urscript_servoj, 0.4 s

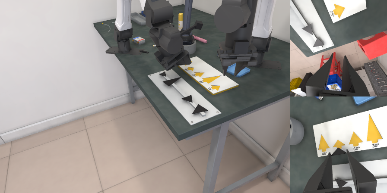R joints 50 24 99 60 62 95, 199 50 61, -39 27 -88, 70 71 -10, 39. L joints 15 14 87 73 95 26, 369 211 125, 12 5 -99, -20 98 3, 27. Camera 918 199 446, -72 -34 -61, -37 92 -9
servoj([0.8696, 0.4132, 1.7333, 1.0509, 1.0777, 1.6606]) # right
rq_move(122) # right
servoj([0.2642, 0.2429, 1.5202, 1.2761, 1.6517, 0.4600]) # left
rq_move(164) # left

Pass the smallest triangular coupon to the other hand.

servoj([0.8939, 0.4168, 1.7670, 1.0180, 1.1175, 1.6774]) # right
rq_move(124) # right
servoj([0.2640, 0.2444, 1.5189, 1.2788, 1.6483, 0.4598]) # left
rq_move(162) # left
